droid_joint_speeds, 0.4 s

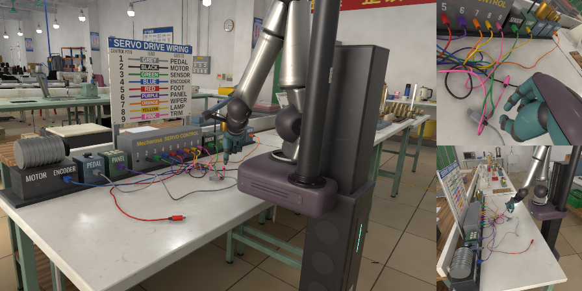R joints -43 6 -27 151 96 -29 -33, 325 -16 78, 7 6 -100, 63 -78 0, 0, tips 16 35 122, 16 57 124, 6 43 73, -10 40 65, -21 39 59. Torso joints 640. Base. Camera -340 811 403, 63 -74 -25, -75 -66 4

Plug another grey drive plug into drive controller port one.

[-0.18, 0.51, -0.02, -0.11, 0.02, 0.13, 0.44, 0.98, -0.001, -0.004, 0.003, -0.003, 0.004, 0.001, 0.000, 0.000, 0.003, 0.000, 0.002, 0.000, -0.003, 0.000, 0.001, 0.002, 0.000, 0.000, 0.000]
